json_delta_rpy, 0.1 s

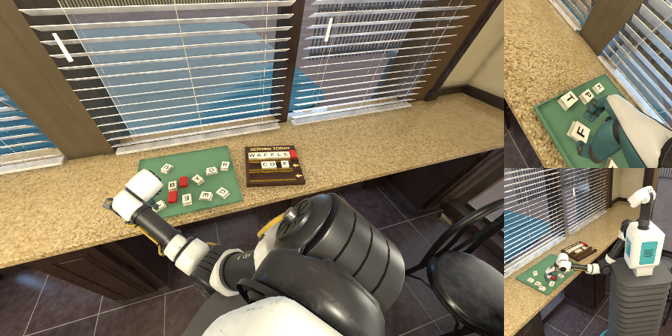R 583 -208 56, 0 0 -100, 95 -31 0, 43, tips 15 18 124, 24 76 125, 6 76 126, -10 40 66, -21 39 60. Base. Head -56 46. Camera 40 -71 676, 39 -58 -72, -83 -56 0

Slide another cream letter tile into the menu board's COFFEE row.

{"arm": {"position": {"x": -0.3, "y": -2.0, "z": -0.2}, "grip": 0.45}, "base": {"forward": -0.4, "left": 0.4, "turn_left": 0.0}}
